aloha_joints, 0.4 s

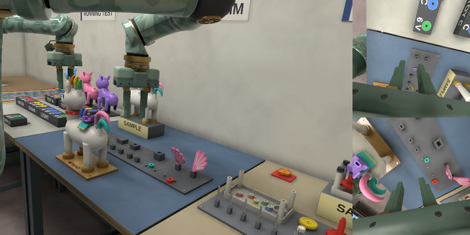R joints 103 35 -105 110 -116 93 -18, 438 -136 173, -1 0 -100, 90 -45 -1, 32. L joints 88 55 -83 102 120 -110 -11, 482 289 181, 0 0 -100, 100 -7 0, 25. Torso joints 340. Base. Camera -50 -652 355, 77 59 -25, 62 -78 8
[1.531, 0.957, -1.453, 1.784, 2.099, -1.917, -0.198, 0.23, 1.801, 0.614, -1.831, 1.918, -2.028, 1.624, -0.306, 0.29, 0.340, 0.000, 0.000, 0.000]

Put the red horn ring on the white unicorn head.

[1.530, 0.957, -1.454, 1.783, 2.099, -1.917, -0.198, 0.23, 1.771, 0.711, -1.920, 1.897, -2.051, 1.519, -0.659, 0.29, 0.340, 0.000, 0.000, 0.000]
